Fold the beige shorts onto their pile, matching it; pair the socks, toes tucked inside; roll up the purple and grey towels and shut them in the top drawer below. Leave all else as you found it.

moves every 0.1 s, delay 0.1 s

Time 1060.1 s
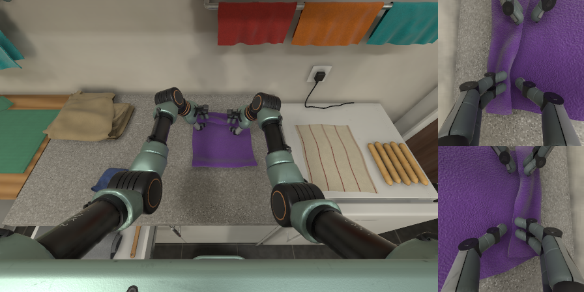C555 R515662391459584535499461592013t500485646i512514646m488514646e548612291 L485662396541584536501539408013t500516646i512485647m488485647e455608295 E500556

R500504500 L500504500
hold
hold
hold
hold
R501499500495501500500t500490500i500508500m500508500 L500499500495501500500t500509500i500492500m500492500
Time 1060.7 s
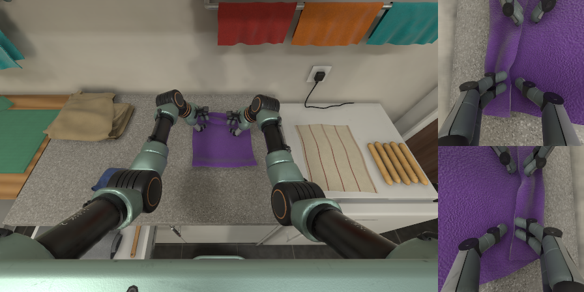C555 R515663391459584535499461592012t500485645i512514646m488514646e548612291 L485663397541584536501539408013t500516646i512485647m488485647e455608296 E500556

R501499501491501500500t500479499i500517500m500517500 L500499502491502500500t500518499i500486500m500486499
R500499502490501500500t500468498i500524500m500524500 L500499504490503501500t500520499i500487500
R500500502491501500500t500464497i500524500m500523500 L500499503491503501500t500516499m500492500
R501501500493501500500t500468497i500516500 L500500501493502500500t500512500
R501501499495501500500t500476498 L500500500495502500500
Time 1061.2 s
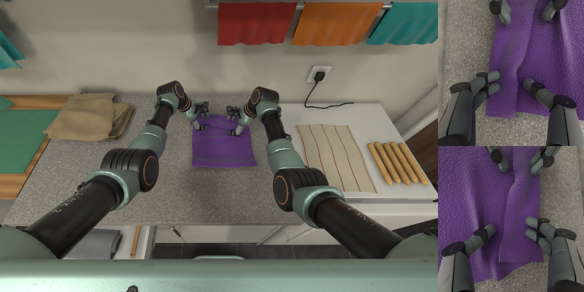C555 R515662393459588524501474597067t500455643i512539647m488539647e549604300 L486663398541588522497526403044t500533644i512472647m488472646e453593308 E500556

R500502498496501500500 L500499499t500499501i500505499m500504499
R500502499496501500500t500493500 L501499499500501501500t500489499i500510498m500509498
R500501499497501500500t500499501m500501500 L501499500t500482497i500513497m500513497
R500501500498501500500t500503502 L501499501502500501500t500484497i500511497
R500500500498501500500t500506502 Lt500492499i500506499m500506499
